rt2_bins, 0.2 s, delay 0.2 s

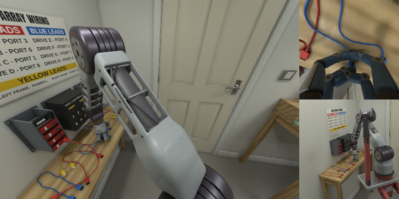R 826 51 833, -1 -3 -100, 90 -44 0, 0, tips 18 -4 131, 18 5 131, -18 -22 98, -18 9 124. Base. Camera 276 132 1414, 65 -56 -51, -65 -76 0

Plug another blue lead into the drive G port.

0 128 128 127 128 128 128 255 128 128 128 128 128 128 128 128 128 128 128 128 128 128 128
